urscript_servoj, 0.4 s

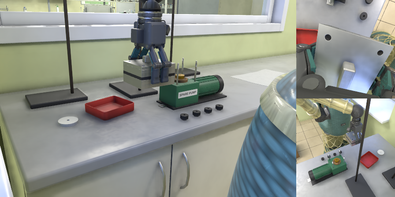R joints 153 29 45 114 -43 -70 144, 604 -98 149, 1 0 -100, -100 1 -1, 96. Torso joints 446. Camera 33 302 320, 77 -54 -32, -57 -82 2
servoj([2.6642, 0.5136, 0.7773, 1.9893, -0.7423, -1.2233, 2.5169])
rq_move(37)
set_torso([0.446])

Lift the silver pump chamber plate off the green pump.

servoj([2.5818, 0.4924, 0.7143, 2.0807, -0.8420, -1.0532, 2.5807])
rq_move(59)
